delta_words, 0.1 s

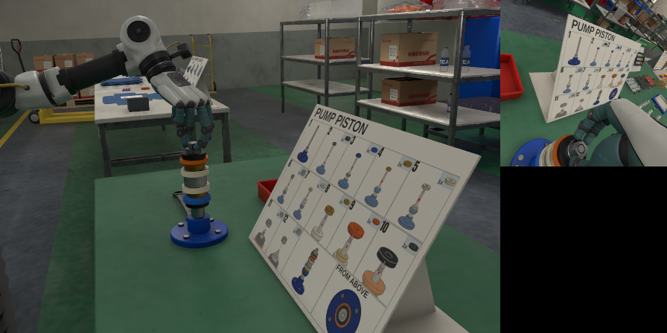R -119 207 880, 0 100 0, 82 0 -58, 21, tips 15 29 124, 24 64 125, 6 66 126, -10 43 56, -22 42 51. Base. Camera 1209, -1 29 96, 100 4 0

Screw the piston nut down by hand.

R left 1 near 1 ccw 31 open 3t500499500i500501500m500501500r500500501l501500501 B500500500
